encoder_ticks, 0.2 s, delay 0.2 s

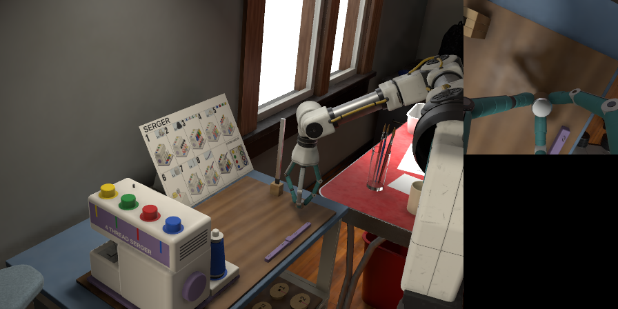R joints 61 88 -89 108 79 -63 -138, 392 -564 832, 0 0 -100, -94 35 0, 20, tips 0 -16 198, 14 9 199, -14 8 199. Torso joints 424. Base. Camera 67 786 1668, 35 -83 -44, -91 -41 4
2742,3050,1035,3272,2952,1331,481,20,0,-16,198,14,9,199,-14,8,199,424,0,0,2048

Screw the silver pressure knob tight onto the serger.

2833,2996,1077,3339,2965,1182,472,5,0,3,191,-11,-7,188,10,-5,188,427,0,0,2048
